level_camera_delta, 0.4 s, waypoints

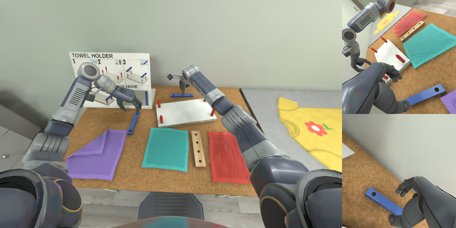R 79 521 616, 1 100 0, -3 0 100, 52, tips 15 13 124, 24 80 126, 6 80 126, -10 40 66, -22 39 59. L -211 461 393, 1 100 1, -100 1 0, 53, tips 15 -13 124, 24 -81 126, 7 -81 125, -10 -41 66, -21 -39 59. Base. Head 0 52. Camera 1376, 0 79 62, 100 0 0

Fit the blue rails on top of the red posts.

R500499500500500500499t500500500i500500500m500500500r500500500l500500500 L488534492499513501501t500500500i500500500m500501500r500500499l499500499 B500500500
